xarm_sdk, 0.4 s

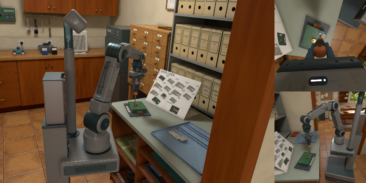R 368 387 210, 0 1 -100, -88 -48 0, 32. Base. Camera -33 -1119 750, 25 91 -35, 97 -24 7
arm.set_servo_cartesian([367.6, 387.3, 209.8, -179.8, 0.4, -61.4])
arm.set_gripper_position(243)
base.move(0.0, 0.0, 0.0)

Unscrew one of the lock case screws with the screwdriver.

arm.set_servo_cartesian([367.5, 386.5, 202.2, -179.8, 0.5, -43.7])
arm.set_gripper_position(168)
